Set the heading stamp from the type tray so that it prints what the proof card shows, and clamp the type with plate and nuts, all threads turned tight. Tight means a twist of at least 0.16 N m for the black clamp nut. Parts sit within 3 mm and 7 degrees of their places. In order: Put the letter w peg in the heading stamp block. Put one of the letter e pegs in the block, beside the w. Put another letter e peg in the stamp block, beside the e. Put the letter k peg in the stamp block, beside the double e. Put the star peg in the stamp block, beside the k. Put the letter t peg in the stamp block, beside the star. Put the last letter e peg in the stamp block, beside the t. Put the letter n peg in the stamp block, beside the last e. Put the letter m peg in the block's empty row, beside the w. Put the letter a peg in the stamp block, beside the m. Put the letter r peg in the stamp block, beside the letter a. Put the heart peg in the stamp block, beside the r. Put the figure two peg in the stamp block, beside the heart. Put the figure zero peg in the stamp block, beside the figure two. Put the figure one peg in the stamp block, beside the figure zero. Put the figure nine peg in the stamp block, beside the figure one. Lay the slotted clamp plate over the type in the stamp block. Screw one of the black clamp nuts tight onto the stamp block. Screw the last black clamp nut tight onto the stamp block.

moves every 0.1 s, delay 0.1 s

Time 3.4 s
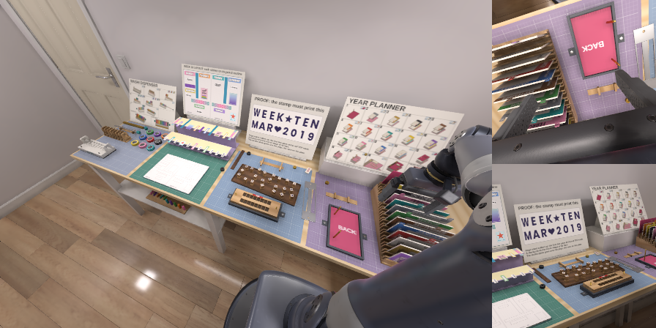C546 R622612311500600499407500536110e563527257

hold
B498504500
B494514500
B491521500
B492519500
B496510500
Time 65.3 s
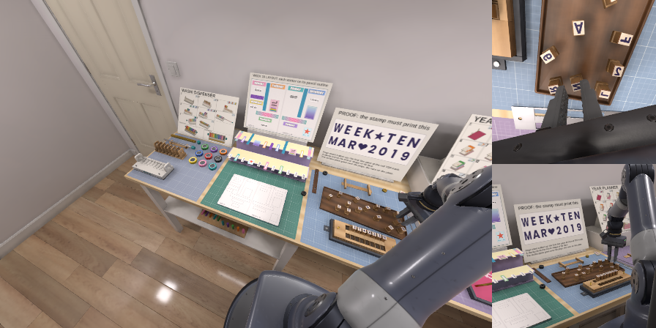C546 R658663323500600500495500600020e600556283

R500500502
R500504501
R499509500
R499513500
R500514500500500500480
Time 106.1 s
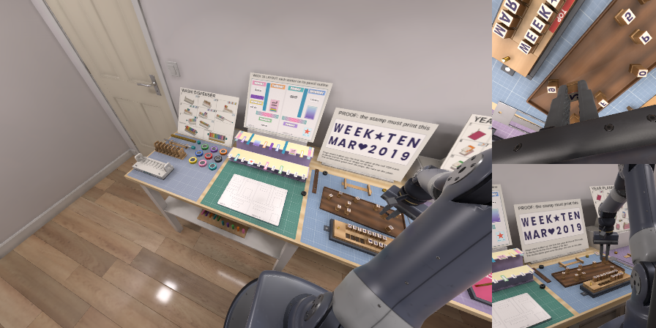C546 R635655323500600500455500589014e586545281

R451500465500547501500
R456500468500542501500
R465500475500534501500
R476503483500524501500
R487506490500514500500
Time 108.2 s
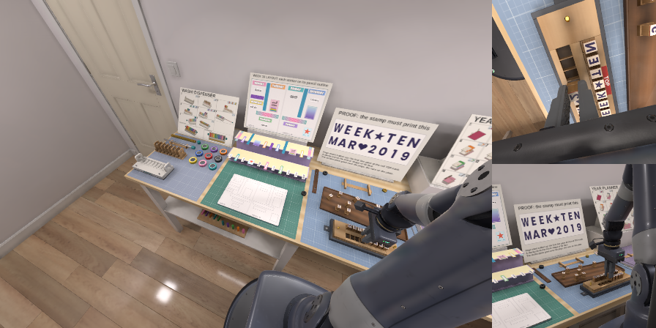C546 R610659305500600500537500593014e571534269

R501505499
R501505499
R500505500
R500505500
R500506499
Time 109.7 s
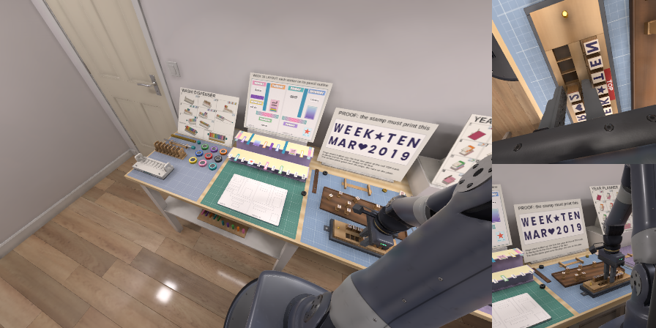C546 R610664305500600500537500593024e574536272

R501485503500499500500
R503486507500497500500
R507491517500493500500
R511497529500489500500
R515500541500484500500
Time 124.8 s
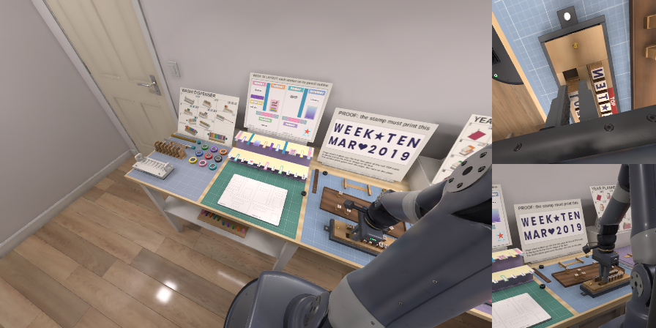C546 R603663308500600500537500593014e570535272

R500504500
R500503499
hold
hold
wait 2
R500500500500500500510
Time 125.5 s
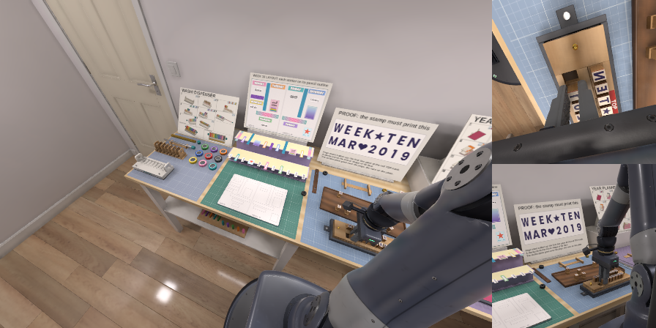C546 R603664308500600500537500593014e571535273

hold
hold
hold
R500499499
R500493499
R501487500
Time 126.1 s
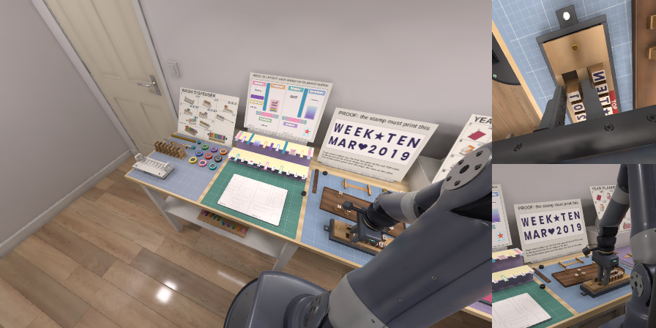C546 R603664308500600500537500593024e571535273

R504485501501498499500
R510486501500495500500
R523492504500489500500
R536498507500484500500
R548500509500479500500
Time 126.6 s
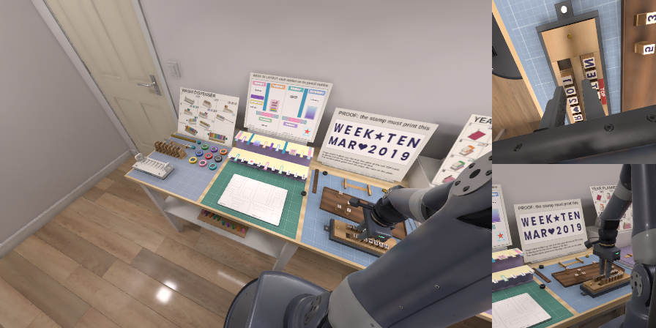C546 R612657314500600500530500595024e574533275

R557499511500475499500
R558499511500474499500
R554501511500476499500
R542505508500481500500
R528508505500487500500
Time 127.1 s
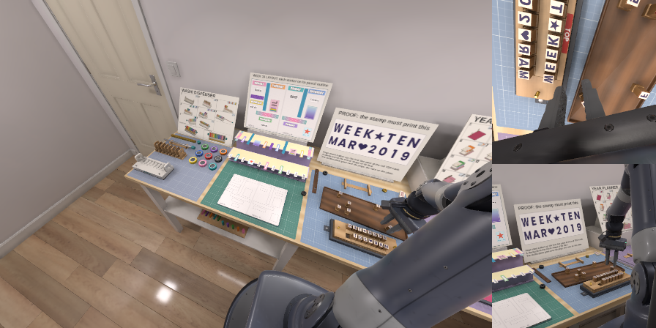C546 R637658315500600500485500599024e586543276

R515510503500493499500
R505510501
R501506500
hold
hold
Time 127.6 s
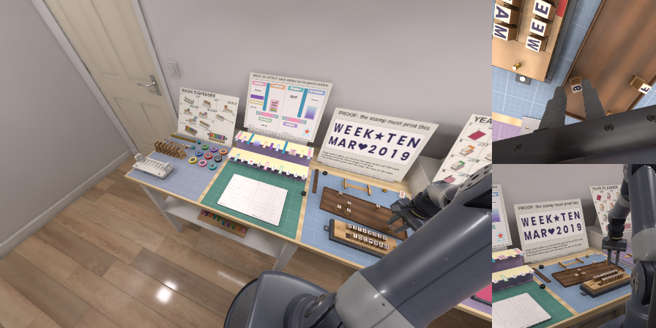C546 R645663316500600500473500596024e593549279

hold
R500499500500499500500
R500499501
R501500502
R501505501
R500510500
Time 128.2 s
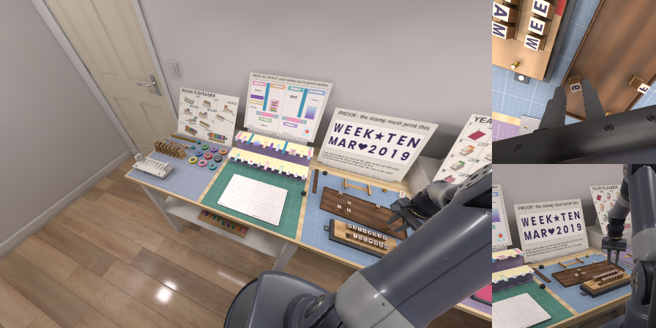C546 R646663317500600500472500596024e593549280

R499513500
R499514500500500500476
R500509500
hold
hold
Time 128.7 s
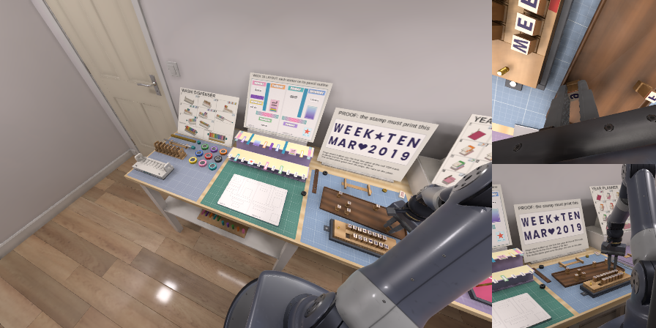C546 R646669317500600500472500596015e596552282

R500499499
R500492499
R499484499
R498473499
R495467499500501500500
R485474497500506500500
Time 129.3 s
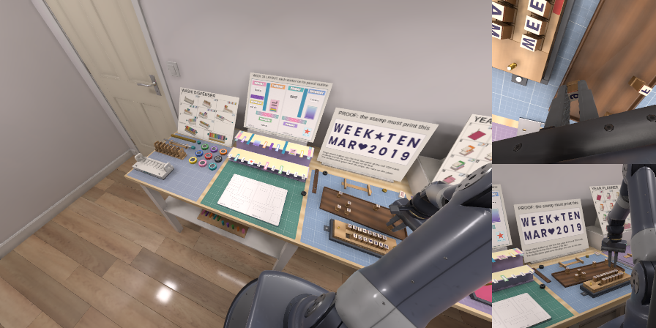C546 R645662317500600500472500596014e593549279

R472487495500511500500
R458495493500517500500
R446499491500522500500
R439500491501524501500
R438499490501525501500
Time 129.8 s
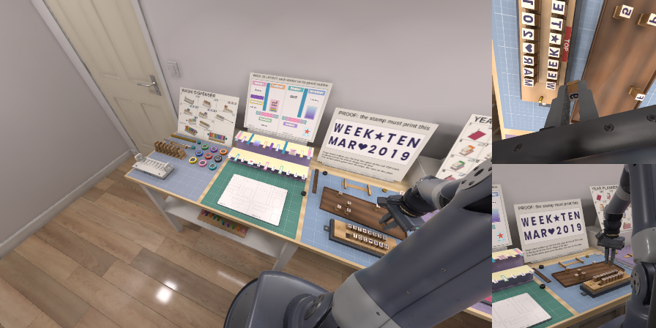C546 R627655314501600500497500600014e579539274

R443499490500523501500
R452501492500519501500
R467503495500513501500
R481505497500508501500
R493508498
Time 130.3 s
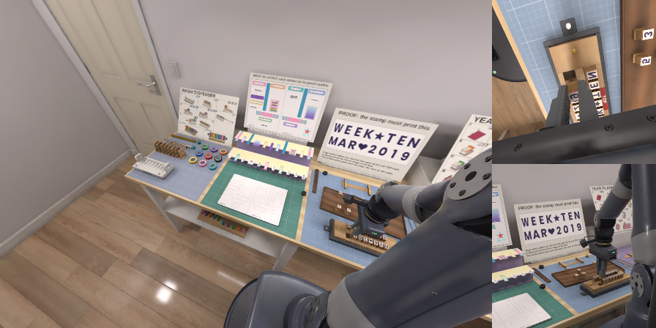C546 R600656310501600500535499594014e565532268

R498510499500501500500
R500506500
R500502500
hold
hold
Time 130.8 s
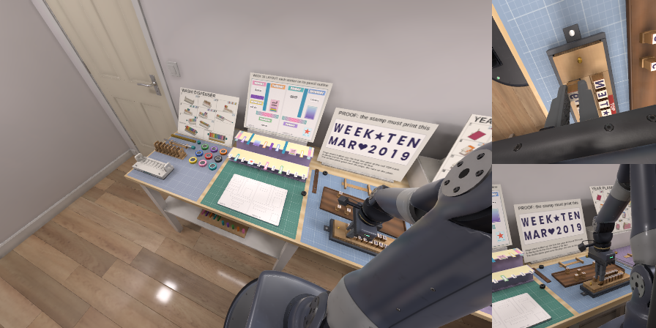C546 R598659310500600500538500593014e566533270

hold
hold
R501500500
hold
R500500500
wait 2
R500500499
R501502499
R503504499
R503505499
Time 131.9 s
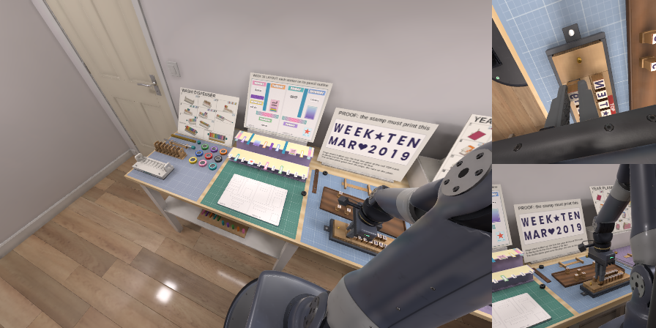C546 R598660310500600500538500593014e566533271

R501505499
R500505499500499500500
R500505499
R500505499
R500505499
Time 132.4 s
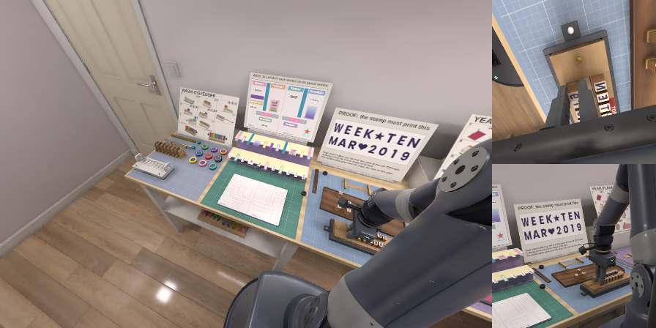C546 R599663310500600500537500593014e568534273

R500504500
R500502500
hold
hold
R500501500500500500510
R500501500500500500508
